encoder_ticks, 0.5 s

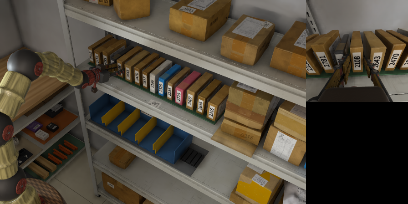R joints -18 9 46 83 34 -33 -22, 821 167 443, 94 -1 -34, -2 -100 0, 40. Torso joints 395. Base. Camera -233 -796 1483, 61 43 -67, 58 -81 0
1846,2155,2576,2989,2430,1677,1792,40,395,0,0,2048

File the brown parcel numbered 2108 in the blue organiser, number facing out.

1846,2156,2575,2988,2432,1678,1790,0,395,0,0,2048
